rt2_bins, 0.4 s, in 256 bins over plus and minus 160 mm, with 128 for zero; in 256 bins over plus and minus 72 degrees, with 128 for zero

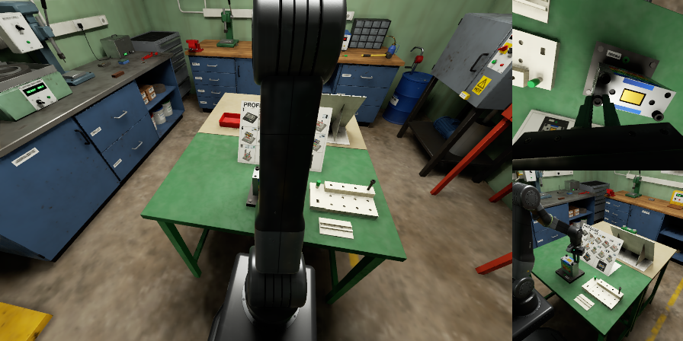R 467 3 1005, 1 0 -100, -37 93 0, 16. Base. Camera -88 15 1538, 70 13 -70, 18 -98 0

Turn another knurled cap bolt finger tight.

0 128 128 128 128 128 128 184 128 128 128
